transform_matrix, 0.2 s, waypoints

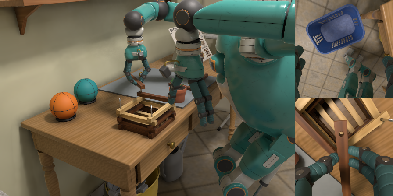R 484 50 173, 0 -1 -100, 91 41 -1, 12, tips 0 -15 145, 12 13 147, -12 14 147. L 310 424 219, 0 0 -100, 56 -83 0, 126, tips 0 75 145, 12 -74 147, -12 -74 147. Base. Camera 359 1049 514, 8 -92 -39, -100 -7 -5
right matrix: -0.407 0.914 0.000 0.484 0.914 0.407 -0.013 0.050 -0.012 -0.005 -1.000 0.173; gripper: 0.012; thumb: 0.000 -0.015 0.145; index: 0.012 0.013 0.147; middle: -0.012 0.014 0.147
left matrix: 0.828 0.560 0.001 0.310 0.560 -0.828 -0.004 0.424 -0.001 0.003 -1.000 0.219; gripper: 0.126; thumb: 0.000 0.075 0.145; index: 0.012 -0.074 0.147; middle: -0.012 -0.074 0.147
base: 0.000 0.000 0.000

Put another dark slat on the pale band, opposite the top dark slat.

right matrix: -0.629 0.777 0.001 0.469 0.777 0.629 -0.004 0.101 -0.004 -0.002 -1.000 0.173; gripper: 0.000; thumb: 0.000 0.006 0.134; index: 0.012 -0.004 0.138; middle: -0.012 -0.004 0.139
left matrix: 0.828 0.560 0.002 0.310 0.560 -0.828 -0.005 0.424 -0.001 0.005 -1.000 0.219
